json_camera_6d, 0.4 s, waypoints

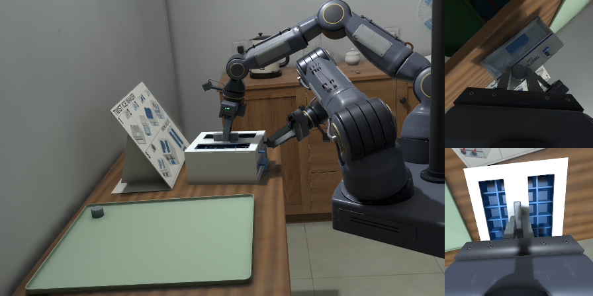R 12 -38 1674, -15 92 37, 23 -33 92, 13. L 163 -21 1694, -84 53 -4, -24 -44 -87, 31. Base. Camera 612, -10 -94 -31
{"right": {"position": [0.012, -0.038, 1.674], "rotation": [-0.962, -0.225, 0.158, 0.227, -0.328, 0.917], "gripper": 0.013}, "left": {"position": [0.163, -0.021, 1.694], "rotation": [0.480, 0.724, -0.494, -0.236, -0.436, -0.868], "gripper": 0.031}, "base": [0.000, 0.000, 0.000]}

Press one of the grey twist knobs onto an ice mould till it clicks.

{"right": {"position": [0.017, -0.031, 1.676], "rotation": [-0.958, -0.230, 0.173, 0.244, -0.327, 0.913], "gripper": 0.000}, "left": {"position": [0.147, -0.021, 1.698], "rotation": [0.470, 0.729, -0.498, -0.234, -0.441, -0.866], "gripper": 0.000}, "base": [0.000, 0.000, 0.000]}
